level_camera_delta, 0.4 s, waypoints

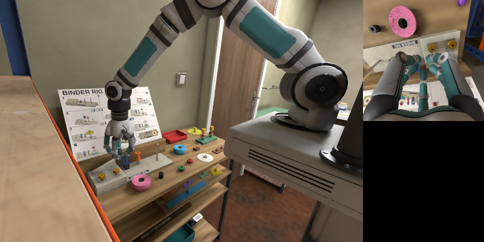R -215 346 581, -1 100 0, -92 -1 39, 27, tips 0 -21 147, 21 -6 147, 12 17 147, -13 18 146, -21 -7 147. Base. Camera 458, 2 31 95, 100 -7 0

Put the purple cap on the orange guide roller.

R483541343501458499501t500500500i500500500m500500500r500500500l500500500 B500500500
